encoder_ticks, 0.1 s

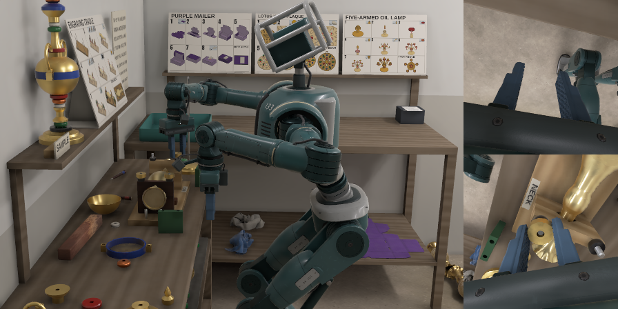R joints 94 26 -82 102 -84 100 -50, 421 -65 896, -1 -1 -100, 79 61 -1, 28. L joints 89 100 -81 131 -85 96 -149, 279 402 861, 0 0 -100, 0 -100 0, 40. Torso joints 258. Base. Camera 180 1933 1420, 3 -97 -25, -100 -3 1
3115,2344,1120,3214,1089,3183,1477,28,3066,3190,1121,3537,1086,3141,353,40,258,0,0,2048

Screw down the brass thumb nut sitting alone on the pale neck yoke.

3122,2345,1112,3216,1093,3179,1814,0,3066,3190,1121,3537,1086,3142,353,40,258,0,0,2048
